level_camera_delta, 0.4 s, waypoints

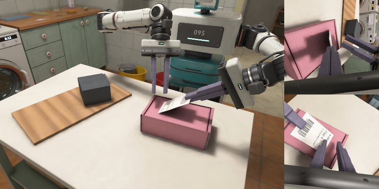R 64 336 561, -1 82 -57, -100 0 2, 27. L 156 332 511, -73 57 37, -52 -82 24, 0. Base. Camera 469, 1 53 85, 100 -2 0

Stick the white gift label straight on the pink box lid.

R540534476500502500500 L512532494500500500499 B500500500
